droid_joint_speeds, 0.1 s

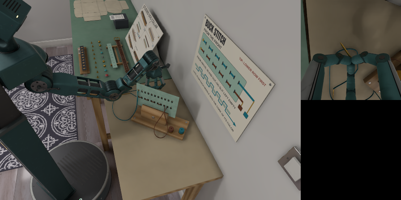R joints 34 55 81 27 -112 125, 551 -300 38, -3 -22 -97, -84 -52 15, 1, tips 0 -7 137, 9 5 137, -8 4 137. Torso joints 444. Base. Camera -194 -753 889, 56 37 -74, 59 -81 4

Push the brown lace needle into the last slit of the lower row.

[-0.22, 0.12, -0.35, -0.84, 0.06, -1.10, 1.00, 0.000, 0.000, 0.000, 0.000, 0.000, 0.000, 0.000, 0.000, 0.000, 0.000, 0.000, 0.000, 0.00]
